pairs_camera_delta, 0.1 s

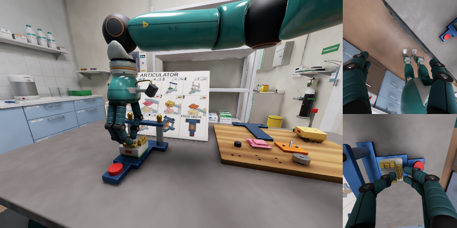R -109 57 296, -1 98 21, -29 20 -94, 14, tips 0 -16 145, 12 15 147, -12 15 147. L -326 -45 71, 0 97 25, 91 -10 40, 126, tips 0 75 145, 12 -74 147, -12 -74 147. Base. Head -24 14. Camera 206, 0 -97 -25

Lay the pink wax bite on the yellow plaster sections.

R: position x=+0 y=-20 z=-5 grip=+1 thumb thumb_x=+0 thumb_y=+0 thumb_z=+0 index index_x=+0 index_y=+2 index_z=+0 middle middle_x=+0 middle_y=+0 middle_z=+0 | L: position x=+0 y=+0 z=+0 | base forward=+0 left=+0 turn_left=+0.0
